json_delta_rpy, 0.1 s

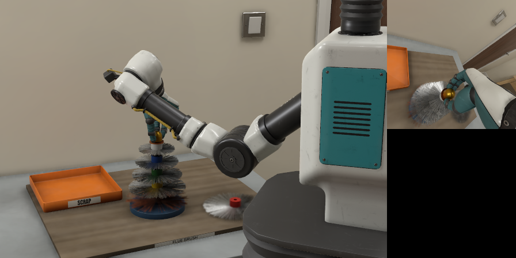R 537 -396 980, 0 0 -100, 3 -100 0, 24, tips 15 26 124, 24 65 126, 6 65 125, -10 40 66, -21 39 59. Base. Camera -97 1001 1468, 34 -89 -29, -93 -36 0

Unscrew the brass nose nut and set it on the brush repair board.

{"arm": {"position": {"x": -0.3, "y": 0.0, "z": 0.3}, "rotation": {"roll": 0.1, "pitch": -0.2, "yaw": 11.4}, "grip": 0.08, "thumb": {"thumb_x": 0.1, "thumb_y": 1.5, "thumb_z": -0.6}, "index": {"index_x": -0.1, "index_y": -1.1, "index_z": -0.5}}}
